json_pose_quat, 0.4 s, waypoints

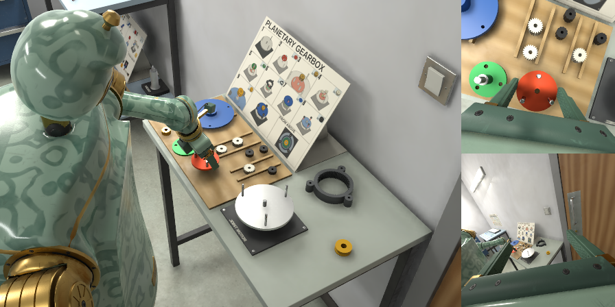R 414 -331 1318, 39 92 -7, 92 -39 -6, 110. L 264 475 854, 31 19 -93, 51 -86 -1, 78. Base. Camera 256 -589 1867, 5 73 -69, 100 -7 0
{"right": {"position": [0.414, -0.331, 1.318], "rotation": [0.394, -0.621, -0.386, -0.557], "gripper": 0.110}, "left": {"position": [0.264, 0.475, 0.854], "rotation": [0.053, -0.948, -0.259, -0.176], "gripper": 0.078}, "base": [0.000, 0.000, 0.000]}

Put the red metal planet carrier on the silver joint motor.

{"right": {"position": [0.414, -0.332, 1.318]}, "left": {"position": [0.331, 0.388, 0.927], "rotation": [0.047, -0.962, -0.205, -0.175], "gripper": 0.066}}
